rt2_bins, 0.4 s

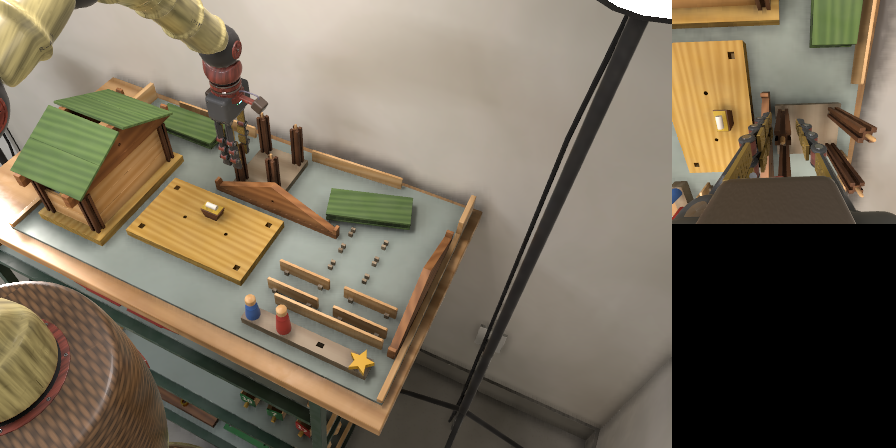R 650 243 113, 0 0 -100, 96 29 0, 38. Base. Camera 95 -572 1025, 47 43 -77, 68 -73 0

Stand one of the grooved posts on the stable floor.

0 128 127 127 128 128 128 255 128 128 128
